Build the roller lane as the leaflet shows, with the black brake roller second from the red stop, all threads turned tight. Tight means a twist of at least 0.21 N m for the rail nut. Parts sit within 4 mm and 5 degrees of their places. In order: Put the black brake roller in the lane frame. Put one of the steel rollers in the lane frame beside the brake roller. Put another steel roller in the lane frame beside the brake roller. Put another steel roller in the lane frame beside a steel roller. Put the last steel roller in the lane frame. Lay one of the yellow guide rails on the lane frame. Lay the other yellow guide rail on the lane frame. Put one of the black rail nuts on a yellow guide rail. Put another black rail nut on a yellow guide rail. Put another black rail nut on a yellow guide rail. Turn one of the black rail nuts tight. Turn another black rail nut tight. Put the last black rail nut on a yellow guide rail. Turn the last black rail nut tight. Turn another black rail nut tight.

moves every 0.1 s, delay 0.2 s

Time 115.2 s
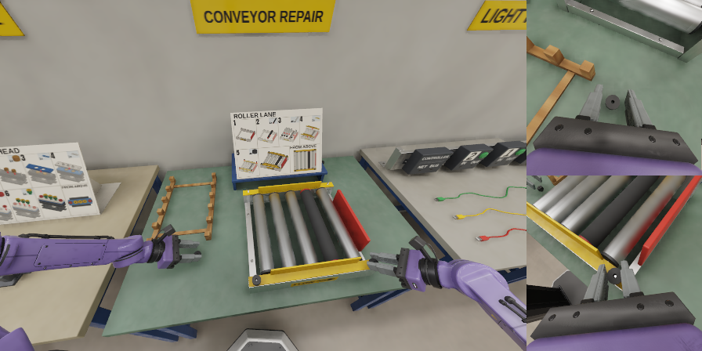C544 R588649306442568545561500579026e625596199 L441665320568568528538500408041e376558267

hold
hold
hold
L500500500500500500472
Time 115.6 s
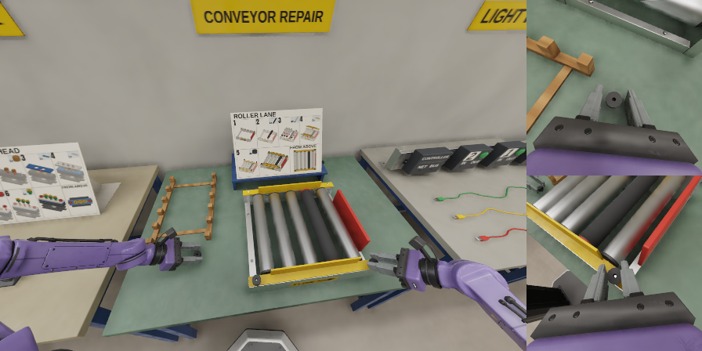C544 R588649306442568545561500579026e625596199 L441669320568568528538500408041e376561267

hold
hold
hold
hold
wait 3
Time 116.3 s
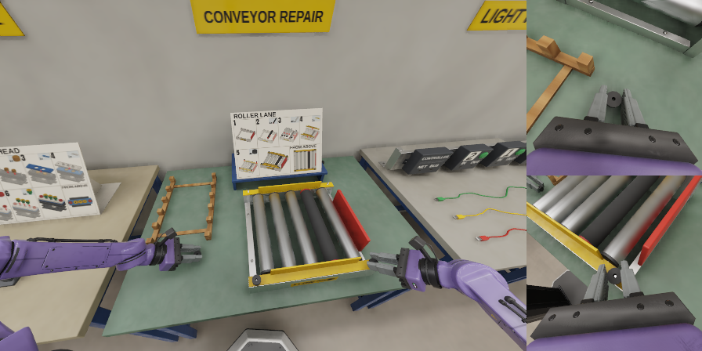C544 R588649306442568545561500579026e625596199 L441669320568568528538500408027e376561267

L501490501
L505480503
L522472513
L540471524
L552475536
L554479544
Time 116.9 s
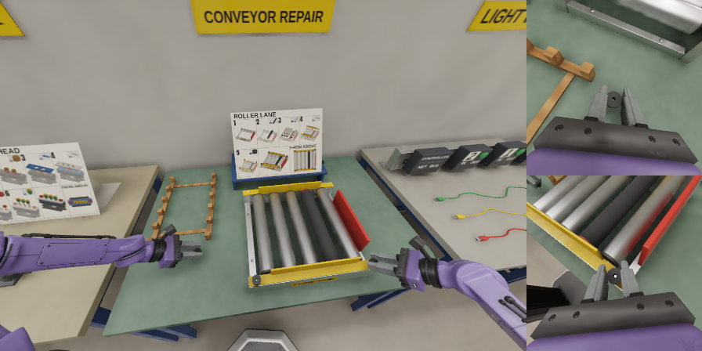C544 R588649306442568545561500579026e625596199 L443663321568568528538500408027e377557268

L546480553
L535480561
L525480568
L520481571
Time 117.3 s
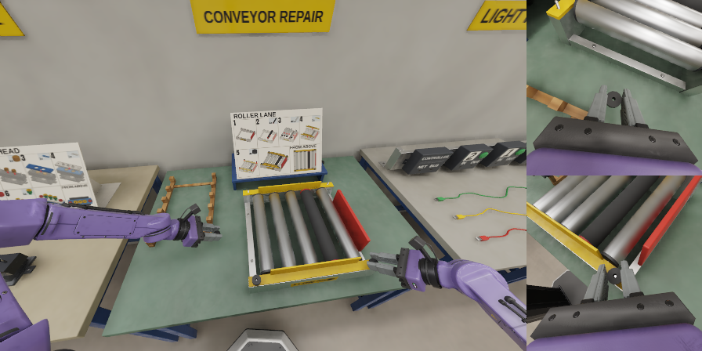C544 R588649306442568545561500579026e625596199 L461655336567569527538500407027e388552281

L522481571
L526481568
L530482563
L531486555
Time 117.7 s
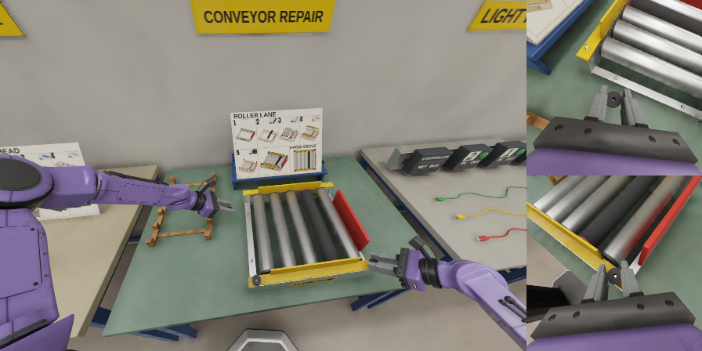C544 R588649306442568545561500579026e625596199 L469648360568568527538500407027e405549294

L523494538
L514502521
L504505509
hold
